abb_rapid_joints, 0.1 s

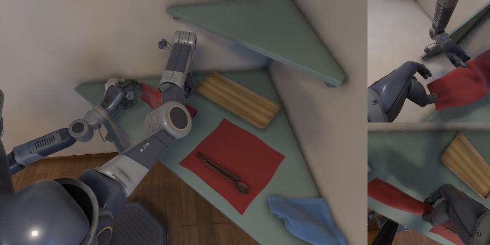R joints -16 79 -46 19 49 -99 31, 555 36 122, -70 1 -71, 71 -1 -70, 17, tips 13 22 125, 25 53 126, 7 55 126, -10 43 56, -22 42 51. L joints -29 -24 9 115 76 22 -74, 471 149 148, 87 0 -50, -50 0 -87, 50, tips 15 -14 124, 23 -79 126, 6 -80 125, -10 -41 66, -21 -39 60. Torso joints 553. Base. Camera 158 -403 776, 42 42 -81, 66 -75 -5
T_ROB_R: MoveAbsJ [-16.3,79.2,-46.2,18.9,49.1,-99.0,30.9], vmax, fine, tool0;
T_ROB_R: g_MoveTo 16.8;
T_ROB_R: Set_thumb [12.7,22.2,125.1];
T_ROB_R: Set_index [25.0,52.9,126.4];
T_ROB_R: Set_middle [7.0,55.1,126.3];
T_ROB_R: Set_ring [-10.2,43.0,56.1];
T_ROB_R: Set_little [-21.8,41.6,51.1];
T_ROB_L: MoveAbsJ [-29.5,-24.4,8.5,115.0,76.3,22.3,-74.4], vmax, fine, tool0;
T_ROB_L: g_MoveTo 49.8;
T_ROB_L: Set_thumb [15.0,-14.4,124.1];
T_ROB_L: Set_index [23.4,-78.7,125.6];
T_ROB_L: Set_middle [6.3,-79.6,125.3];
T_ROB_L: Set_ring [-9.8,-40.5,65.9];
T_ROB_L: Set_little [-21.2,-39.1,59.7];
Set_torso [553.3];
Set_base [0.0,0.0,0.0];

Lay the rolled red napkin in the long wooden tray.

T_ROB_R: g_MoveTo 2.1;
T_ROB_R: Set_thumb [15.8,42.8,120.2];
T_ROB_R: Set_index [21.8,42.6,122.6];
T_ROB_R: Set_middle [5.9,46.0,122.0];
T_ROB_R: Set_ring [-10.4,43.3,56.0];
T_ROB_R: Set_little [-21.4,41.5,51.1];
T_ROB_L: MoveAbsJ [-29.0,-23.7,7.4,114.8,77.2,22.6,-75.9], vmax, fine, tool0;
T_ROB_L: g_MoveTo 49.6;
T_ROB_L: Set_thumb [15.1,-14.0,124.5];
T_ROB_L: Set_index [23.4,-78.8,125.6];
T_ROB_L: Set_middle [6.2,-79.8,125.2];
T_ROB_L: Set_ring [-9.8,-40.6,65.9];
T_ROB_L: Set_little [-21.2,-38.6,60.1];
Set_base [0.1,-0.1,0.0];
